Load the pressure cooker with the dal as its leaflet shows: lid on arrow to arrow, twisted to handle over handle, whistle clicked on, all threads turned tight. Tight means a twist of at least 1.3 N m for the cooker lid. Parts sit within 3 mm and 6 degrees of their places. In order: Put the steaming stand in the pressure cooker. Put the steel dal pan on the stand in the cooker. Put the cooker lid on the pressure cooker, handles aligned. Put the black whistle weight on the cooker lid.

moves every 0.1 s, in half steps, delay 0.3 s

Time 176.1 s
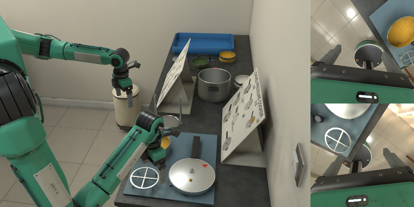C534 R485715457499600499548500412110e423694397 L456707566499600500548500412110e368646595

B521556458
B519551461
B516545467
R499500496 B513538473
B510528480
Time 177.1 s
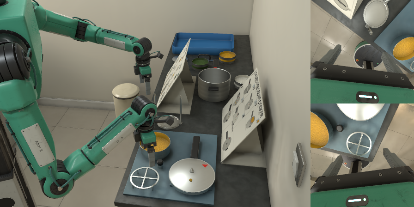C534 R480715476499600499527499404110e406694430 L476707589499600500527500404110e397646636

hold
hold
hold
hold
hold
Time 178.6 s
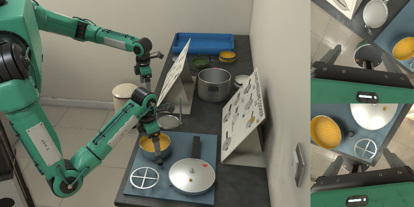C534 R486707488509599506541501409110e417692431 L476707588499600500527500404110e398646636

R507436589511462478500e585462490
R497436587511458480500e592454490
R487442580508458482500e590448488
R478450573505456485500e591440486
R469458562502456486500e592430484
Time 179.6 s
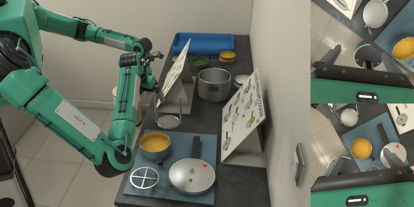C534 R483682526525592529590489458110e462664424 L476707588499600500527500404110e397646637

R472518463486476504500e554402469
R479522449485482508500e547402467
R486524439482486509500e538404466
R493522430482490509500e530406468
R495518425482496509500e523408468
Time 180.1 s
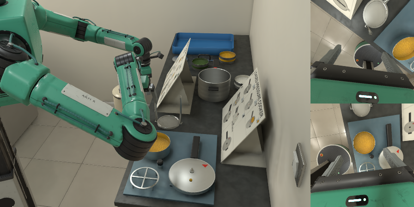C534 R476686521517596523598487483110e477639416 L476707588499600500527500404110e397646637

R497516425484500510500e516416470
R499512426486502510500e510422470
R501508427486504510500e505430472
R501506433489506509500e501440477
R500504441491508510500e499446477
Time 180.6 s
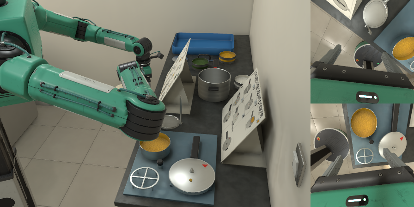C534 R475691502508599510599493488110e482616407 L476707588499600500527500404110e397646637

R502502450491508508500e499454483
R501500458494508506500e497466489
R498500468494506504500e498474487
R497498476497504503500e498480493
R498498487
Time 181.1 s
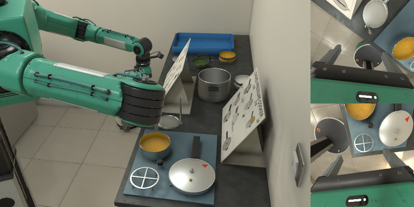C534 R476692488502600502598498483110e482604402 L476707588499600500527500404110e397646637

hold
hold
R498498499
hold
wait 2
R496498499
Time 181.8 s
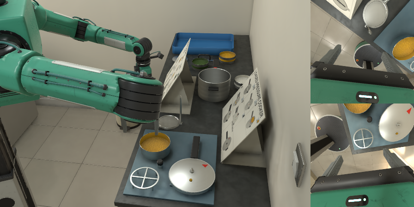C534 R476692484500600500598500480110e482600399 L476707588499600500527500404110e397645636

hold
R496498499
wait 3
R498500499
R498504499e501508504 Le504506499
R498510499e501514503 Le506510500
R496516499e501518503 L498496499e506514502
R498520499e501522503 Le506514502
R498524499e501526503 Le506518502
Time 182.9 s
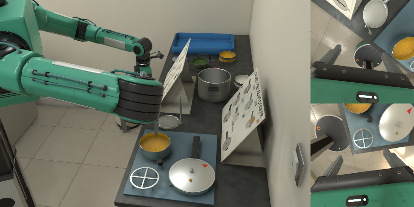C534 R475694484500600500598500480110e482601399 L476707588499600500527500404110e398646637

R498526499e501530503 Le506520502
R496530499e501534503 Le508522502
R498534499e501538503 Le507524504
R498538499e501540503 Le507526504
R498540499e501542503 Le510526503
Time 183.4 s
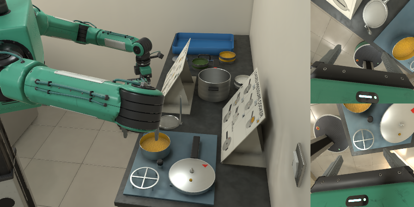C534 R475701484500600500598500480110e482608399 L476706588499600500527500404110e398651638

R498542499e501544503 L498496499e510526503
R498544499e501546503 Le510528503
R498544499e501544503 Le510530503
R496544499e501546503 Le510530501
R496542499e501544503 Le510528501
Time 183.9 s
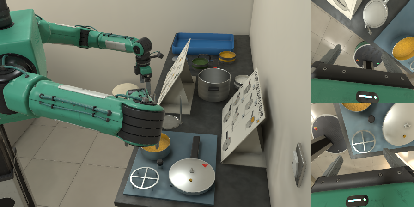C534 R476712484500600500598500480110e482619400 L476706588499600500527500404110e399658640

R498542499e501544503 L496498499e510526501
R498540499e501542503 Le510526501
R498538499e501540503 Le510526501
R498536499e501540503 L498500499e513526500
R499534497e500540500 Le513528500
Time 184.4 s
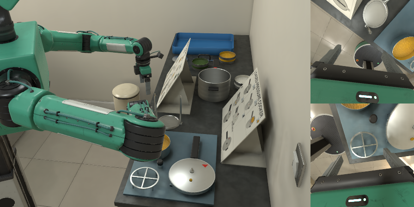C534 R475724484500600500598500480110e482631400 L476706588499600500527500404110e401665641

R499530497e500536500 Le511526499
R498524499e501528503 Le511520499
R496520499e501524503 Le509516499
R496516499e501520504
R498512499e501516504 L498500499
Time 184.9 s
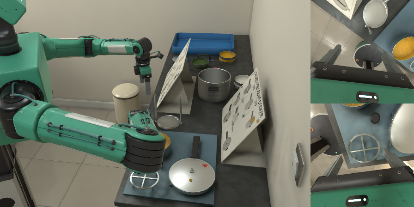C534 R476733484500600500598500480110e482640399 L476706588499600500527500404110e403672641

R500508500
hold
R498500499
hold
hold
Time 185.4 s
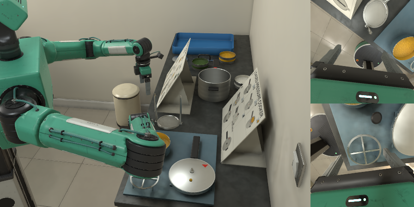C534 R476736484500600500598500480110e482643399 L476707588499600500527500404110e404674641

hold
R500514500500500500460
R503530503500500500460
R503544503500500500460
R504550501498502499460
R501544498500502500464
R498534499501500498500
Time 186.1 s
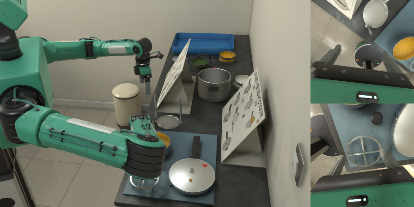C534 R476739484500600500598500480085e482645400 L476707588499600500527500404110e404674641

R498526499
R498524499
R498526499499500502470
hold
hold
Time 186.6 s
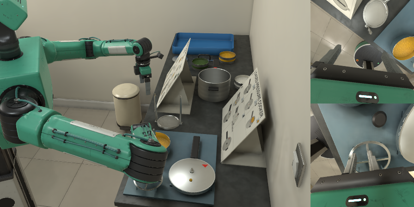C534 R477748485501600500598499479030e482651403 L476707588499600500527500404110e404673641

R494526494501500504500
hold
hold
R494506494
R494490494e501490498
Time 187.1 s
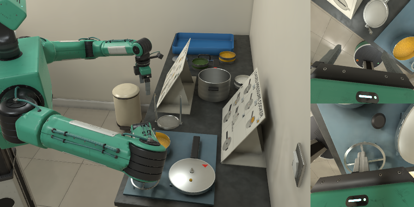C534 R477748485501600500598499480000e482651403 L476707588499600500527500404110e404674641

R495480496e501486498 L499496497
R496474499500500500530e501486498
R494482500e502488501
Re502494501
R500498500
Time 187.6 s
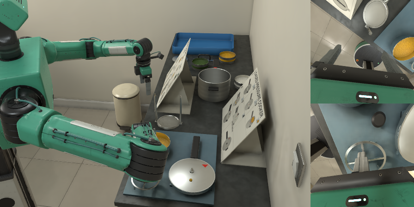C534 R477746485500600500598500479000e482649402 L477707588499600500527500404110e404674641

hold
hold
hold
R502514494503496499500
R507528492503494499500
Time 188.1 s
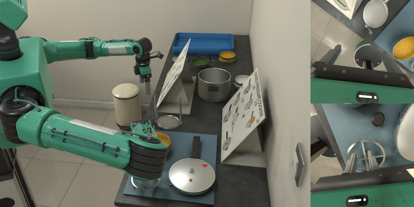C534 R476744485500600499598500479030e482648402 L476707588499600500527500404110e404674641

R504534493500496500500
R501528496
R498516499
hold
hold
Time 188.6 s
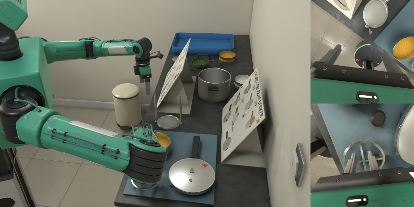C534 R478750484500600500598500482030e482651402 L476707588499600500527500404110e404674641

hold
R499500497500500500470
hold
hold
hold
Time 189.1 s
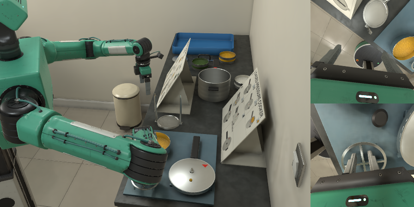C534 R478751484500600500598500482030e482652402 L476707588499600500527500404110e404674641

hold
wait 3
R498480499
R503458499
R519438494
R540430488e495454482
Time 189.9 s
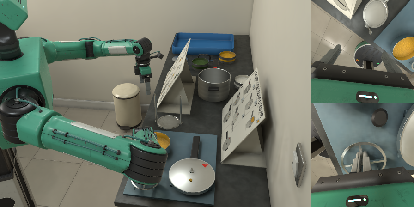C534 R478750483500600500598500482005e482651402 L476707588499600500527500404110e404674641

R563436483500502500500
R581450478
R593458474
R593460474500502500500
R590460475e497480495
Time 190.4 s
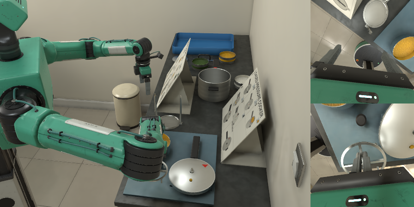C534 R488736481500600500598500482005e481643397 L476707588499600500527500404110e404674641

R592460475e500480500
R593460474499502497500e503484505
R588462474e504490512
R585462477e508490515
R576466479500502500500
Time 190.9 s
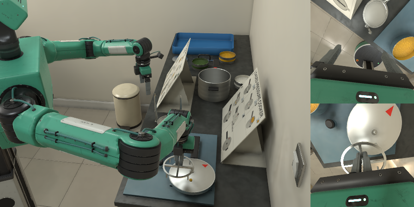C534 R515725473500600501598500480005e479637393 L476707588499600500527500404110e404673641

R557470485
R536484487
R516488495
hold
hold
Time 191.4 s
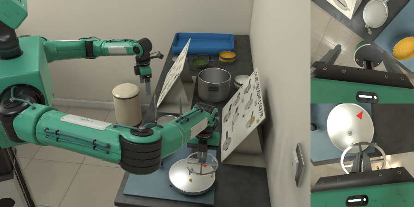C534 R533718468500600501598501479005e480635396 L476707588499600500527500404110e403673641

R498498499
hold
B501503500
B504508500
B507513500
B510519500
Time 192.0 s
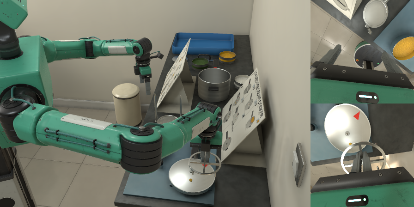C534 R534717468500600501598500479005e480635397 L476707588499600500527500404110e403673642

B513525500
R497496503498500499500 B516529500
B518534500
B520539500
B523544500
